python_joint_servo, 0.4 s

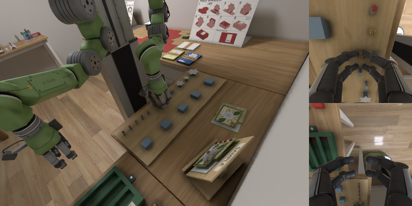R joints 56 -27 95 43 120 149 -117, 300 -515 910, 0 4 -100, -100 -1 0, 22, tips 18 -19 131, 18 19 130, -18 19 131, -18 -19 130. L joints -51 -23 80 48 49 -135 101, 331 -106 836, 0 3 -100, -100 0 0, 15, tips 18 16 147, 18 -16 146, -18 -11 146, -18 12 146. Torso joints 675. Base. Camera 731 -429 1312, -60 43 -67, 70 69 -18
right.servo_j([0.979, -0.463, 1.664, 0.745, 2.099, 2.600, -2.040])
right.gripper.move(0.022)
right.move_thumb(0.018, -0.019, 0.131)
right.move_index(0.018, 0.019, 0.130)
right.move_middle(-0.018, 0.019, 0.131)
right.move_ring(-0.018, -0.019, 0.130)
left.servo_j([-0.894, -0.407, 1.402, 0.831, 0.851, -2.347, 1.763])
left.gripper.move(0.015)
left.move_thumb(0.018, 0.016, 0.147)
left.move_index(0.018, -0.016, 0.146)
left.move_middle(-0.018, -0.011, 0.146)
left.move_ring(-0.018, 0.012, 0.146)
torso.move(0.675)
base.move(0.000, 0.000, 0.000)

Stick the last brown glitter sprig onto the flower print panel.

right.servo_j([0.978, -0.462, 1.664, 0.744, 2.099, 2.600, -2.039])
right.move_thumb(0.018, -0.020, 0.131)
right.move_middle(-0.018, 0.019, 0.130)
left.servo_j([-0.888, -0.396, 1.397, 0.824, 0.850, -2.346, 1.757])
left.gripper.move(0.000)
left.move_thumb(0.018, 0.014, 0.146)
left.move_index(0.018, -0.013, 0.146)
left.move_middle(-0.018, -0.010, 0.146)
left.move_ring(-0.018, 0.011, 0.146)
